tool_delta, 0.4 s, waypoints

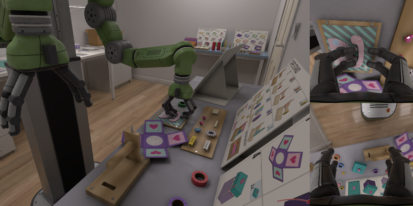R -207 179 345, 0 100 0, 60 0 80, 126, tips 18 -74 147, 18 74 147, -18 74 147, -18 -74 147. L 107 368 684, 0 100 0, 90 0 -43, 24, tips 18 20 130, 18 -20 131, -18 -20 131, -18 20 130. Base. Camera 1186, 1 41 91, 100 -3 0

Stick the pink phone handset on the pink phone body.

R501500501 L499512504500500502501t500500500i500500500m500499500r500500501 B500499500
